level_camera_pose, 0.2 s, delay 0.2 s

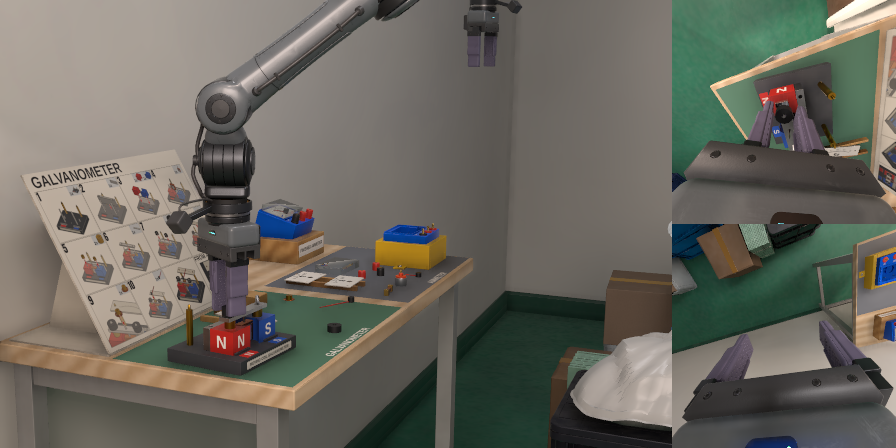R 362 25 2382, 0 100 0, -50 0 -87, 94. L -152 361 1323, 0 100 0, -61 0 80, 30. Base. Camera 452, 0 18 98, 100 -1 0
R591506846500600500450500413094 L462590581500600500439500580030 B500500500

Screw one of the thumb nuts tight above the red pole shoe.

L462590581500600500400500502030
